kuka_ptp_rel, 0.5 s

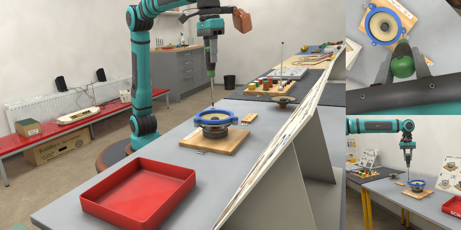R joints 5 7 83 0 89 -76, 732 -57 264, 1 0 -100, -95 32 -1, 32. Camera 1368 -647 346, -80 53 -30, 57 82 -8

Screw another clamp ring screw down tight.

PTP_REL {A1 0.16, A2 -0.14, A3 0.22, A4 0.03, A5 -0.28, A6 -58.54}
GRIP(22.4)
